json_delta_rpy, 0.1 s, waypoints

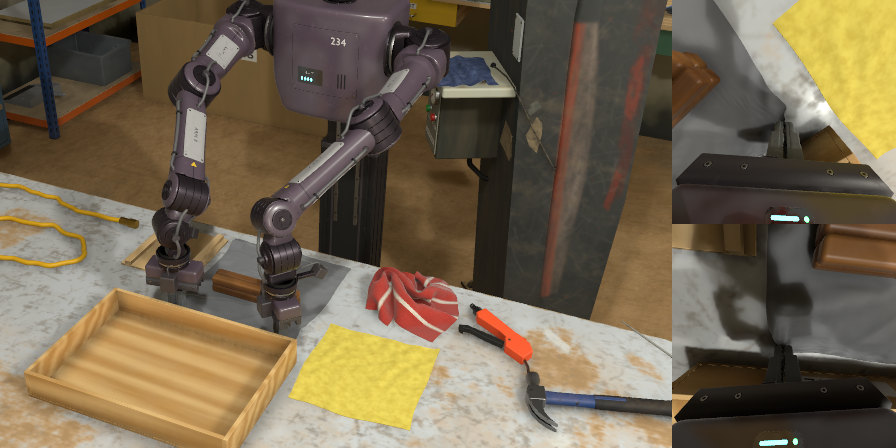R 632 -123 18, 0 0 -100, -17 98 0, 2. L 627 114 13, 0 0 -100, 70 71 0, 2. Base. Camera 1833 669 1114, -80 -29 -53, -37 93 3

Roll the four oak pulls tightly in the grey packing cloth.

{"right": {"position": {"x": 0.5, "y": -0.2, "z": -0.7}, "rotation": {"roll": -0.2, "pitch": 0.1, "yaw": 0.6}, "grip": 0.04}, "left": {"position": {"x": -0.5, "y": 0.4, "z": -1.7}, "rotation": {"roll": 0.3, "pitch": 0.3, "yaw": 0.5}, "grip": 0.04}, "base": {"forward": 0.1, "left": 0.0, "turn_left": 0.0}}
